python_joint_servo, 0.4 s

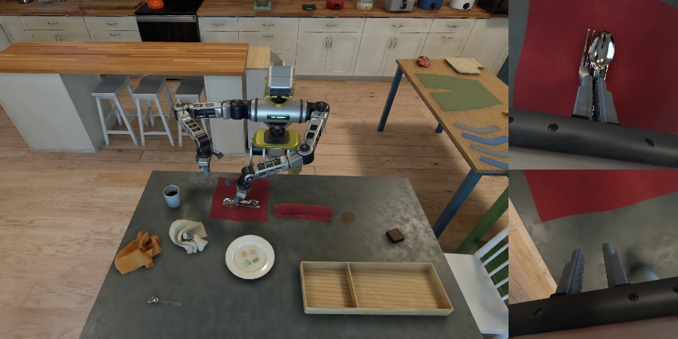R joints 92 85 -92 123 -90 90 -53, 335 -357 142, 0 0 -100, 100 1 0, 26. L joints 78 -13 -99 59 89 -60 -18, 427 -202 35, 0 -34 -94, -100 0 0, 5. Torso joints 357. Base. Camera 1450 -19 1210, -73 -6 -68, -7 100 -1
right.servo_j([1.606, 1.489, -1.608, 2.147, -1.572, 1.567, -0.925])
right.gripper.move(0.026)
left.servo_j([1.363, -0.231, -1.725, 1.030, 1.557, -1.043, -0.317])
left.gripper.move(0.005)
torso.move(0.357)
base.move(0.000, 0.000, 0.000)

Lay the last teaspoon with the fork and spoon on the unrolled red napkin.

left.servo_j([1.364, -0.227, -1.726, 1.036, 1.556, -1.042, -0.315])
left.gripper.move(0.016)
